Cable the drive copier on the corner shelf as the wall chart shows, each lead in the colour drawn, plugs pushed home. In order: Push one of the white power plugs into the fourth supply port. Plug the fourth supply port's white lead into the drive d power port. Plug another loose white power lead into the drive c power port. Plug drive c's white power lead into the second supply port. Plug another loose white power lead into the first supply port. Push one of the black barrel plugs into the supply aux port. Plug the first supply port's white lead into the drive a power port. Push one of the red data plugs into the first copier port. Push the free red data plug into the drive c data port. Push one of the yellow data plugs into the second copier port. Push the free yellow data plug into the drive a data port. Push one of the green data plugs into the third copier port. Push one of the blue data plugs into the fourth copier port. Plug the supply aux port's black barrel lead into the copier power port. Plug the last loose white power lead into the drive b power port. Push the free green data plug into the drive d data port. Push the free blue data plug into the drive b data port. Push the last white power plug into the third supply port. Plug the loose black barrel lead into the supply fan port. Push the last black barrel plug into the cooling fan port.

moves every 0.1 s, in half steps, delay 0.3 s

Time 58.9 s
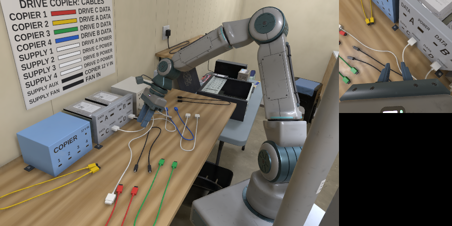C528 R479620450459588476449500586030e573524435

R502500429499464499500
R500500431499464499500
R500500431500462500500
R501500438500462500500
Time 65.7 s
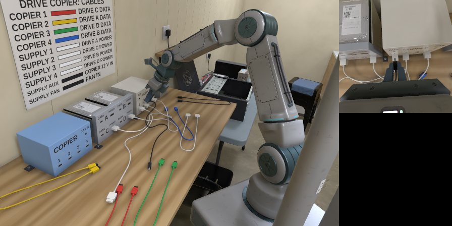C528 R481616499458588521544500590010e563525433

R488500508
R487500506
R484498506
R484498506
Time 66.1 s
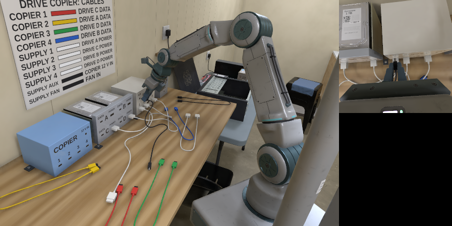C528 R478616501459589520544500590010e561527435

R484496509
R482496510
hold
hold
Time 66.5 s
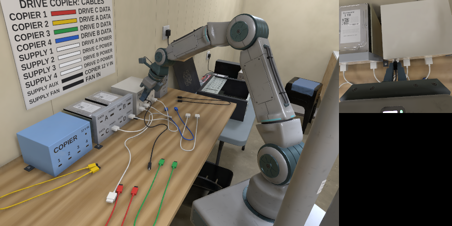C528 R476617502460590519544501590010e558529437

R499496501
R506496498
R507496496
hold
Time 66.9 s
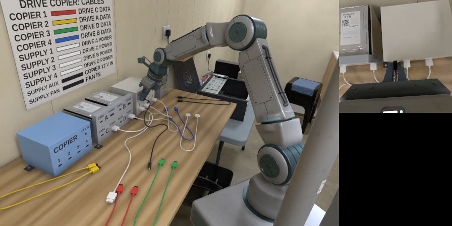C528 R475617502460589519544501590010e558529437

hold
R499496501
R491496505
R485496508
R481496509
